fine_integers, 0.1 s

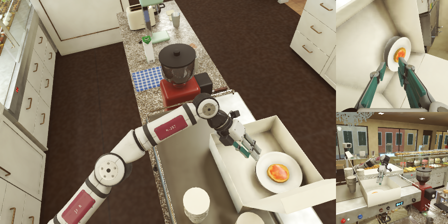R 276 -768 99, -46 -52 -72, -49 -53 69, 31. Camera -39 -464 827, 62 -8 -78, -25 -96 -10
27606,-76773,9912,22439,-8683,-3379,3134

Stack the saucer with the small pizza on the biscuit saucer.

29090,-74308,13639,22361,-8669,-3370,4634
